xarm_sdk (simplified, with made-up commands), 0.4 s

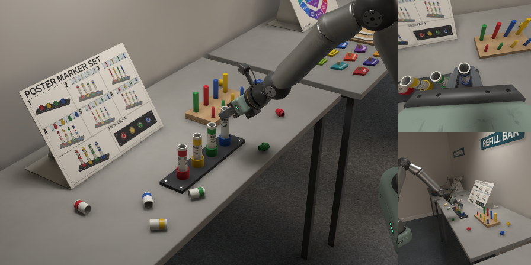R 569 -238 901, 61 -46 -64, -59 -81 1, 25. Base. Camera 529 1259 1712, 7 -86 -51, -100 -7 -1
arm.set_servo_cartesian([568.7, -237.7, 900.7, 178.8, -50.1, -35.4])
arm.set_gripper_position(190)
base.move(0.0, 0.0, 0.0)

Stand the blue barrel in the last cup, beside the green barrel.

arm.set_servo_cartesian([568.7, -237.8, 879.9, 178.8, -50.0, -35.3])
arm.set_gripper_position(1)
base.move(-0.1, 0.0, 0.0)
